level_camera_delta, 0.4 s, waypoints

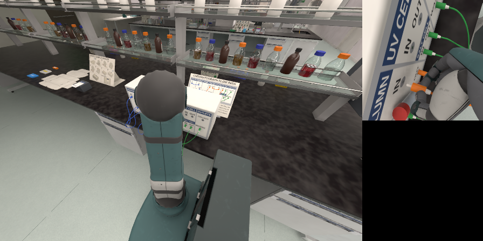R -38 567 604, -37 49 79, 51 82 -27, 0, tips 17 35 106, 19 56 108, 7 45 62. Base. Head -66 46. Camera 1559, 0 72 70, 100 0 0

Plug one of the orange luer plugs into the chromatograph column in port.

R501499500500500500499t503518490i504483489m500500500 B500500500 E501500
